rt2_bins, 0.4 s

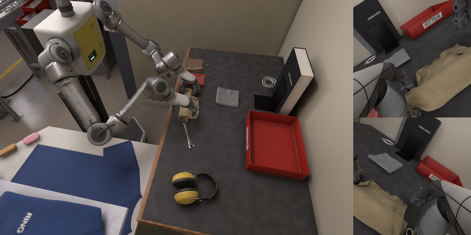R 657 -192 998, 3 10 -100, 100 7 3, 89, tips 10 -2 134, 25 103 136, 6 103 136, -11 104 132. L 660 7 936, 3 -9 -100, -100 7 -4, 32, tips 15 -30 132, 25 -77 135, 6 -81 134, -11 -79 131. Base. Camera 761 -887 1820, -12 61 -78, 98 19 -1

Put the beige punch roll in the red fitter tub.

0 128 128 128 128 128 128 37 128 128 128 128 128 128 128 128 128 128 128 128 128 128 127 128 128 128 169 128 132 129 128 128 128 128 130 129 128 131 128 128 128 128
